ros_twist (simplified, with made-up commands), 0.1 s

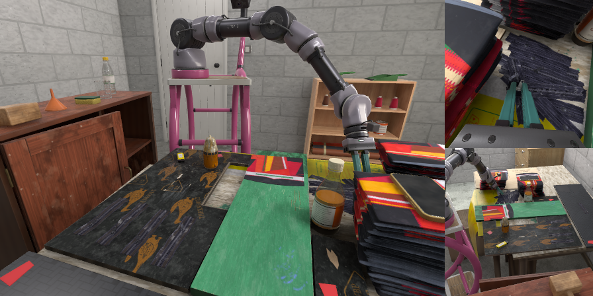R 798 480 32, 55 2 -83, -6 -100 -6, 11. Camera 1418 34 381, -94 2 -35, 2 100 0

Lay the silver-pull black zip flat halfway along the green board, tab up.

twist: {linear: {x: -0.002, y: -0.010, z: 0.089}, angular: {x: 0.00, y: 0.00, z: 0.00}}
gripper: {position: 0.009}
